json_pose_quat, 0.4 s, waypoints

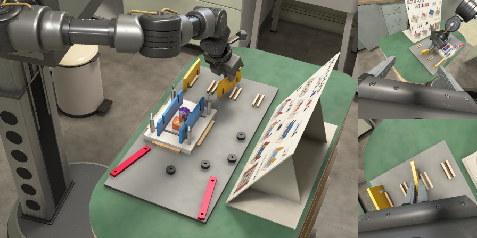R 563 107 76, 16 36 -92, 91 -41 0, 6. L 511 370 294, 43 -68 -59, -85 -53 0, 110. Base. Camera 821 -1314 1246, -21 70 -68, 96 28 -1
{"right": {"position": [0.563, 0.107, 0.076], "rotation": [0.109, -0.824, -0.530, -0.170], "gripper": 0.006}, "left": {"position": [0.511, 0.370, 0.294], "rotation": [0.219, 0.780, -0.431, 0.397], "gripper": 0.110}, "base": [0.000, 0.000, 0.000]}

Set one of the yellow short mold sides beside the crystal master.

{"right": {"position": [0.538, 0.070, 0.136], "rotation": [0.076, -0.910, -0.363, -0.184], "gripper": 0.000}, "left": {"position": [0.510, 0.370, 0.295]}}
